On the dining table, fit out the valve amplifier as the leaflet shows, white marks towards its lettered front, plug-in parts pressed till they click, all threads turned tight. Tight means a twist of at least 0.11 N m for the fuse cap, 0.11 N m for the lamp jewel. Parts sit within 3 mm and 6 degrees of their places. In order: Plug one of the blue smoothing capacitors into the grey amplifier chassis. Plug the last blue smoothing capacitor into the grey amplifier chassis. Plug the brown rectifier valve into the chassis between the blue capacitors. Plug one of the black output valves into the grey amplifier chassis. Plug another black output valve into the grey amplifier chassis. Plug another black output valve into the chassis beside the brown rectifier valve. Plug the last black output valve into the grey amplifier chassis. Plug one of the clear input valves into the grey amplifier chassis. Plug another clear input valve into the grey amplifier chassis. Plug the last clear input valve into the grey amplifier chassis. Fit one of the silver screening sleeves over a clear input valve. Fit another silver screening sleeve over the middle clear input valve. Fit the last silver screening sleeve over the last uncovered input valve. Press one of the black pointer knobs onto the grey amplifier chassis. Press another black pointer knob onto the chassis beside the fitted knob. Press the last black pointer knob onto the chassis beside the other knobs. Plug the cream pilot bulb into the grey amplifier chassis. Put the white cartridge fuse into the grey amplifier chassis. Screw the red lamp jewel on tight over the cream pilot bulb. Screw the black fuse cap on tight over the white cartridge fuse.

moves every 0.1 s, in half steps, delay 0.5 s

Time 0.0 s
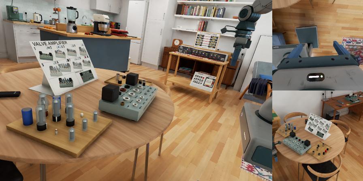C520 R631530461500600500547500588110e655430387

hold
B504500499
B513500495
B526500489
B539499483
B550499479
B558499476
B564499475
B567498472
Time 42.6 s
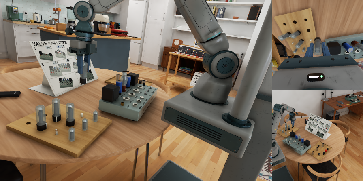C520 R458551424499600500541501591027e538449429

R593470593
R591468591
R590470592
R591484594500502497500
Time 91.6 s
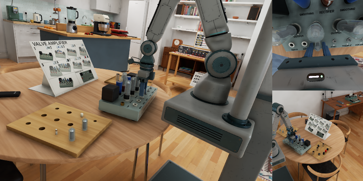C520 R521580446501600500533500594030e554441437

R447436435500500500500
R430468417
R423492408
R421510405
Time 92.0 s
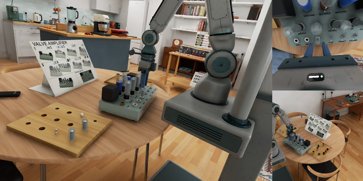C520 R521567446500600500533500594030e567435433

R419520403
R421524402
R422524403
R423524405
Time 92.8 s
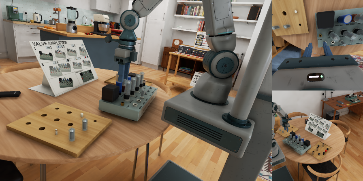C520 R495556414500600500533500594037e558438424

R453566443
R470566465
R482558481
R491542492
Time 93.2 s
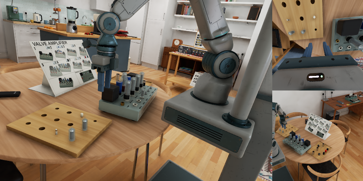C520 R479562394500600500533500594037e542447416

R499526498
R500512500
R501504502
hold
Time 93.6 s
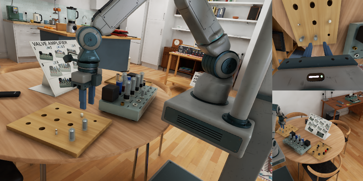C520 R468576381500600500533500594037e528461408

hold
hold
R500510500
R502526499
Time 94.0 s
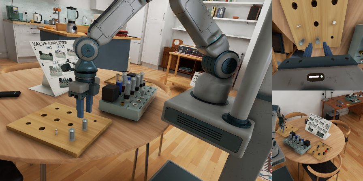C520 R467581380500600500533500594037e526462407

R502544499
R502554499
R500546500
R501532502
R500514500
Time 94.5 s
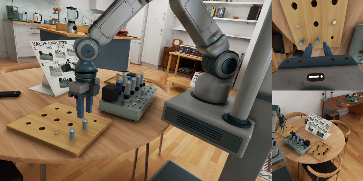C520 R467582380500600500533500594037e526463407

hold
hold
R500498500500500500463
hold
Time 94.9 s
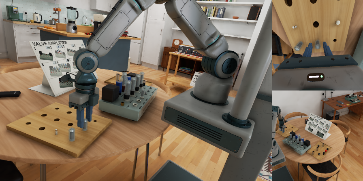C520 R467592380500600500533500594037e521469405

R500500500
hold
hold
hold
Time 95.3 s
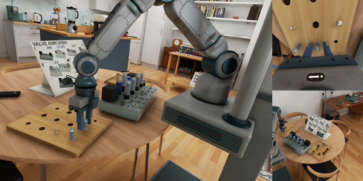C520 R467593380500600500533500594037e521469405

R501490502
R501476502
R502454503
R508434507
R523416523
R540410545
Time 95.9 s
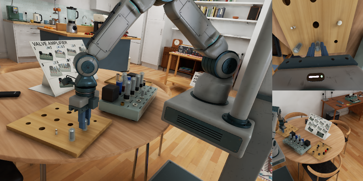C520 R467593380500600500533500594019e521469405

R558418564
R569430576
R575442583
R579450588
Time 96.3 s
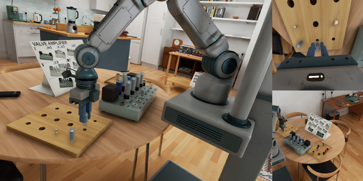C520 R468585381500600500533500594019e525464407

R582456588
R582460588
R583464590
R581474591
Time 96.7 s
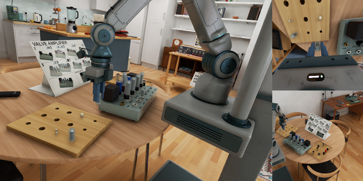C520 R481567395499600500533500594019e544446417

R579496588
R571522579
R555554561
R538574542
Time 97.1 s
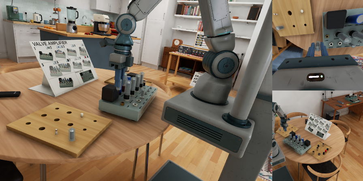C520 R495558410499600500533500594019e557438423

R520576522
R510562510
R505544504
R501526502
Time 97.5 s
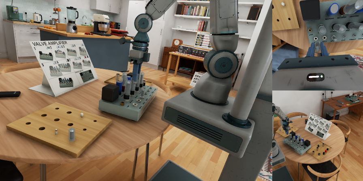C520 R511557428499600500533500594019e571434427

R500512500
hold
hold
hold
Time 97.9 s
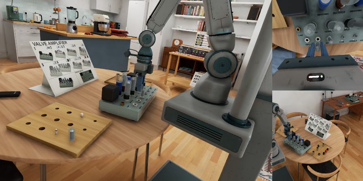C520 R517573434500600500533500594019e559438431

hold
hold
hold
R500502500
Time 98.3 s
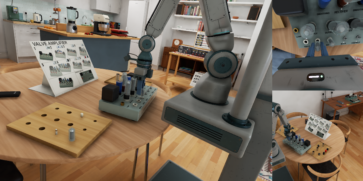C520 R517575434500600500533500594019e557439432

R500508500
R500512500
R500512500
R500510500
R501508502
R501508502
R500508500
R500510500
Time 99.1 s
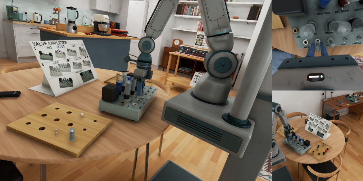C520 R517577434500600500533500594019e555440432

R500512500
R500512500
R500514500
R500516500
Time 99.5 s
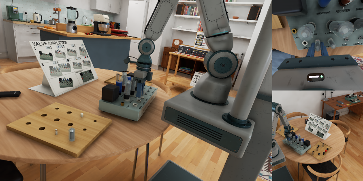C520 R517579434500600500533500594019e554440432

R500518500
hold
R500512500
hold
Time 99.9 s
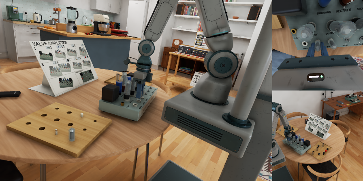C520 R517580434500600500533500594019e552441432

hold
R500504500
R500498500
R500496500
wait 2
R500500500
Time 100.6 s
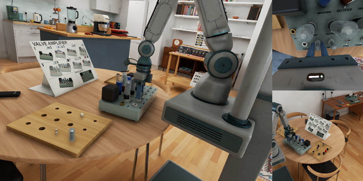C520 R517581434500600500533500594019e552441432

hold
hold
hold
R500500500500500500511
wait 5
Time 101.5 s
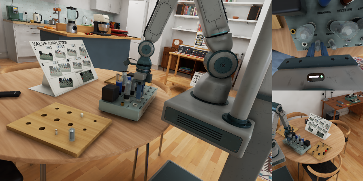C520 R517581434500600500533500594019e552441432

R500488500
R500472500
R500446500
R498430497
R485424481
R469430461500500500507
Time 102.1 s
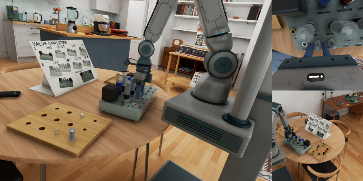C520 R517581434500600500533500594030e552441432

R446452433
R428478411
R421502399
R420516397
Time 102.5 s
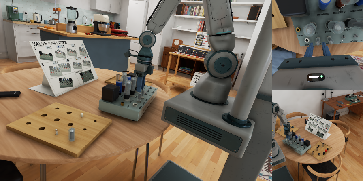C520 R517569434500600500533500594030e561437431

R422522396
R420524397
R420524397
R421524399
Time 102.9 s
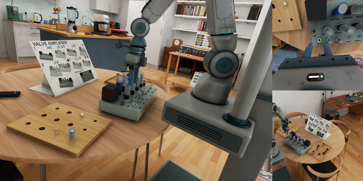C520 R505561419500600500534500594037e564435426

R421526399
R420530400
R425534407
R435538416
